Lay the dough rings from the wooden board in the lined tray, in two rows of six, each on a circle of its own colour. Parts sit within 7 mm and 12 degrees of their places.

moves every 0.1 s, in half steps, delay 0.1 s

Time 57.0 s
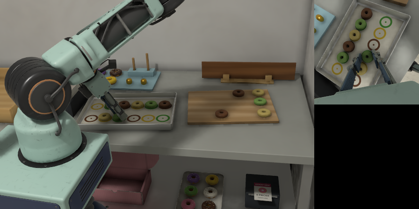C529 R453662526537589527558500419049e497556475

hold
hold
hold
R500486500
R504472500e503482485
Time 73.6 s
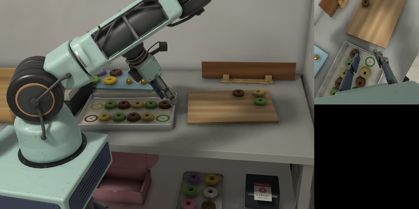C529 R501649525541587527555500416052e512547437

R611500510501496497500e514512457
R612498512501496497500e513514464
R609500511504494498500e511516469
R613500509503494496500e511518474
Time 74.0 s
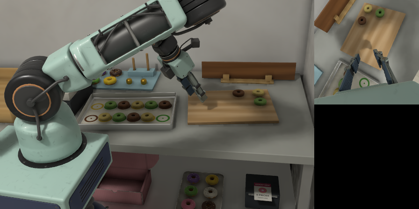C529 R525649528540587528557500418052e515550429

R611500510501496497500e511524483
R609502511501496497500e511528490
R613502509e511530494
R608506509504496498500e512534501
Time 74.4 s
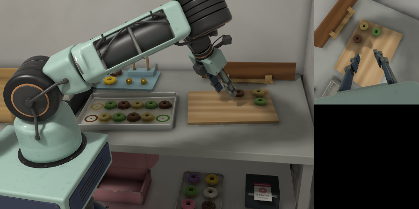C529 R550649530540587530560500420052e517556427

R600510511e513540507
R582516507501498497500e511540512
R565520507
R539520507
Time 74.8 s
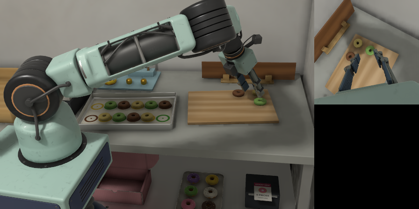C529 R570652532540586531562500421052e519564429

R522518504
R509512500
hold
hold
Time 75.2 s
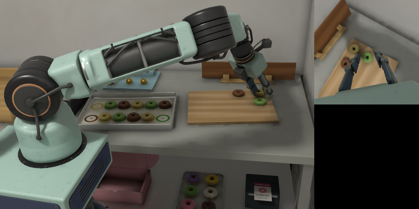C529 R575655532540586532562500421052e520567430

hold
R496512502
R495522503
R495526503
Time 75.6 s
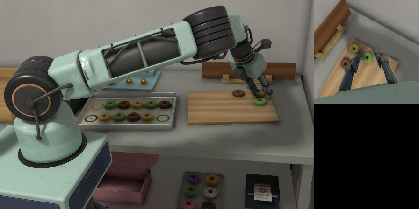C529 R574657532540586532562500421052e520568431

R498522501
R500512500
hold
hold
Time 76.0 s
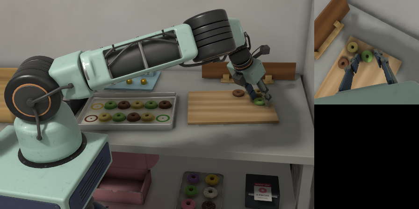C529 R574660533540586532562500421052e520569432

R500500500500498500484
hold
R500500500500500500500
hold
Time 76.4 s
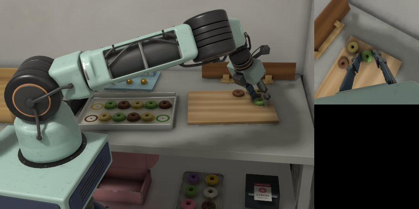C529 R574660532540586532562500422040e520569431

hold
hold
hold
hold
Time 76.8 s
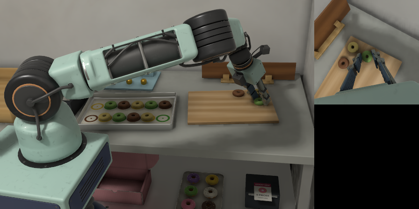C529 R574660533540586532562500422037e520569432

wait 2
R500488500e500498496
R497472499e499490489
R476458497500502500500
R452454494500506500500
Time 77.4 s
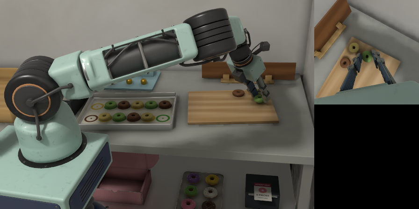C529 R572655532540586532562500421037e520566430

R421462491500510500500e488450490
R401478488499516503500e486452498
R394492487499520503500e485458510
R391498489497522504500e486466521
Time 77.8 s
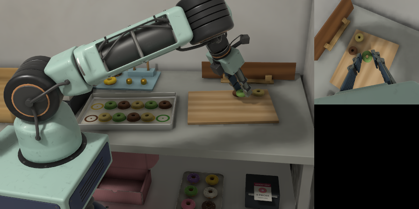C529 R552649530543586527553500415037e517555429

R390502487497524504500e486472530
R390502487497524504500e484476535
R390500487499524503500e485482540
R390500487497524504500e484486547
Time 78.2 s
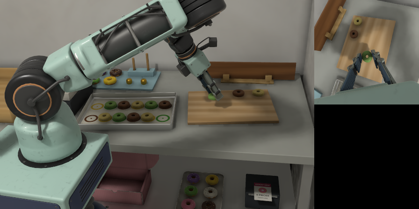C529 R528649527546587519537501407037e513550436

R389502486497524504500e483490554
R390506487497524504500e481494559
R392510488497524504500e480502562
R400516489497524504500e480510565
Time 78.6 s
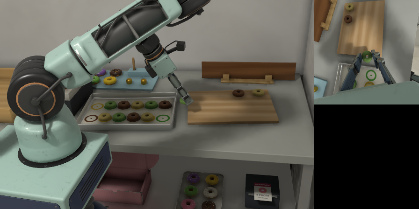C529 R505650524548587510520501402037e509548448

R416522490497522504500e484518560
R440526493499520503500
R461526495499514503500
R478520498498508501500
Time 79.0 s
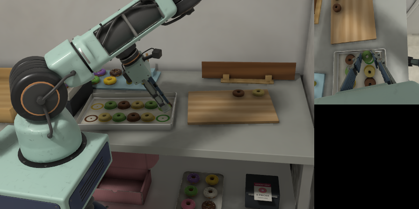C529 R491655522547588503506500400037e506552459

R490510498
hold
hold
hold
R503514501
